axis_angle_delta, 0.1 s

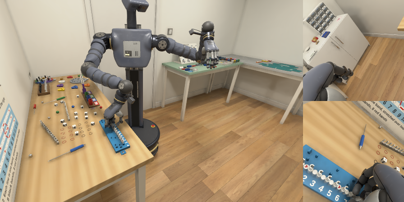R 619 -64 37, -5 13 -99, 47 -87 -14, 2, tips 18 33 107, 19 57 104, 7 43 74, -9 40 66, -21 39 59. L 384 458 322, 1 0 -100, -100 0 -1, 96, tips 15 12 123, 21 -106 124, 4 -106 125, -13 -107 122, -28 -104 102. Base. Camera 1261 83 530, -88 6 -47, 5 100 3

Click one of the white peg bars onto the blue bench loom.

right position: -0.3 0.4 -2.4; rotation: 0.28 0.93 0.25 1.8; gripper: 0.9; thumb: 0.0 0.0 -0.1; index: -0.4 1.4 1.1; middle: 0.0 0.0 -0.1; little: 0.0 0.0 0.0
left position: 0.5 0.1 -0.2; rotation: -0.15 0.99 -0.01 0.3
base: 0.0 0.0 0.0
